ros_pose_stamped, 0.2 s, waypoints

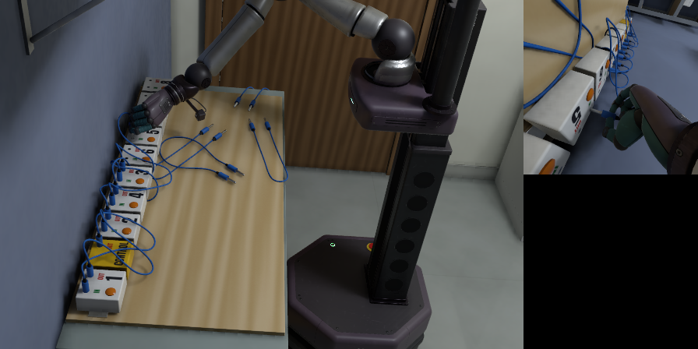R 763 137 100, 90 1 -44, 0 100 3, 2, tips 18 34 106, 18 57 108, 6 45 63, -10 42 56, -22 42 51. Base. Camera 455 1613 1111, -4 -79 -61, -100 -1 7
pose: {position: {x: 0.7625, y: 0.1365, z: 0.1003}, orientation: {x: 0.010, y: 0.850, z: 0.011, w: 0.527}}
gripper: {position: 0.0019}
thumb: {thumb_x: 0.0177, thumb_y: 0.0340, thumb_z: 0.1060}
index: {index_x: 0.0184, index_y: 0.0573, index_z: 0.1077}
middle: {middle_x: 0.0062, middle_y: 0.0447, middle_z: 0.0629}
ring: {ring_x: -0.0103, ring_y: 0.0419, ring_z: 0.0562}
little: {little_x: -0.0218, little_y: 0.0418, little_z: 0.0512}
base: {forward: 0.0000, left: 0.0000, turn_left: 0.000}

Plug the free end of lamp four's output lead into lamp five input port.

pose: {position: {x: 0.7623, y: 0.1368, z: 0.0987}, orientation: {x: 0.010, y: 0.850, z: 0.011, w: 0.527}}
gripper: {position: 0.0000}
thumb: {thumb_x: 0.0187, thumb_y: 0.0430, thumb_z: 0.1010}
index: {index_x: 0.0204, index_y: 0.0483, index_z: 0.1027}
middle: {middle_x: 0.0061, middle_y: 0.0442, middle_z: 0.0635}
ring: {ring_x: -0.0103, ring_y: 0.0429, ring_z: 0.0562}
little: {little_x: -0.0214, little_y: 0.0417, little_z: 0.0511}
base: {forward: 0.0000, left: 0.0001, turn_left: 0.000}
